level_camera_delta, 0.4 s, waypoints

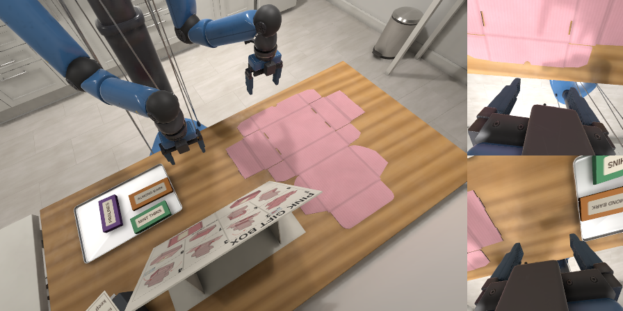R -189 599 344, 0 100 0, -91 0 -41, 94. L 70 560 597, 0 100 0, -91 0 -41, 94. Base. Camera 692, -6 87 48, 100 6 0

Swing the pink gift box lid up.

R500500500 L500500500 B506607516
